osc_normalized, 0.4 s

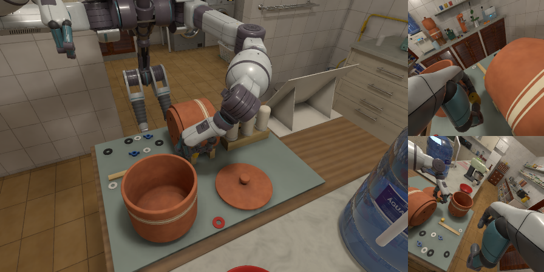R 536 -335 400, 1 0 -100, 100 0 1, 29, tips 24 24 133, 25 92 135, 9 54 93. L 813 -55 114, -15 1 -99, 13 99 -1, 10, tips 25 -36 133, 27 -77 136, 9 -55 79. Base. Camera 1314 -276 656, -68 35 -64, 44 90 2

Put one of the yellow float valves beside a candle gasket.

[0.000, 0.000, 0.000, 0.000, 0.000, 0.000, 0.52, 0.000, 0.000, 0.000, 0.000, 0.000, 0.000, 0.000, 0.000, 0.000, -0.144, -0.365, 0.353, 0.012, -0.035, 0.423, 1.00, 0.000, 0.000, 0.000, 0.000, 0.000, 0.000, 0.000, 0.000, 0.000, 0.000, 0.000, 0.000]
